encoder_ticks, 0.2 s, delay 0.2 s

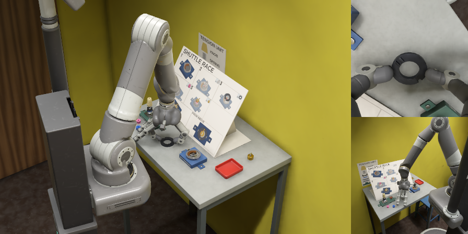R joints -25 25 22 129 -27 33 -93, 348 286 860, 0 0 -100, -83 55 0, 48, tips 0 -37 159, 30 125 157, 0 34 161, -30 124 157. Torso joints 743. Camera -224 -1346 2263, 28 75 -60, 94 -35 0
1761,2334,2294,3517,1735,2428,988,48,0,-37,159,30,125,157,0,34,161,-30,124,157,743

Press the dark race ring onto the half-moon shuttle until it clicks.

1769,2317,2303,3519,1743,2445,979,32,0,-35,159,30,116,164,0,29,159,-30,116,164,743
